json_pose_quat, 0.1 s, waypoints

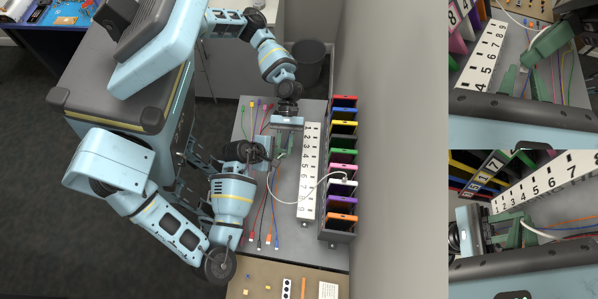R 382 14 109, 58 41 -70, 0 -86 -51, 6. L 385 35 89, 0 -86 -51, -100 0 0, 26. Base. Camera 425 -454 1025, -23 44 -87, 97 20 -16
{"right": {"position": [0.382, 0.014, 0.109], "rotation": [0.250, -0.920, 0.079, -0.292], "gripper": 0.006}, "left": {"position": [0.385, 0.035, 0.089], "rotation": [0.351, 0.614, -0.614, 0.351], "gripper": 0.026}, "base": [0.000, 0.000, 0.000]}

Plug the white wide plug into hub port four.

{"right": {"position": [0.381, 0.014, 0.109], "rotation": [0.250, -0.920, 0.074, -0.292], "gripper": 0.000}, "left": {"position": [0.385, 0.036, 0.089], "rotation": [0.350, 0.614, -0.613, 0.352], "gripper": 0.029}}
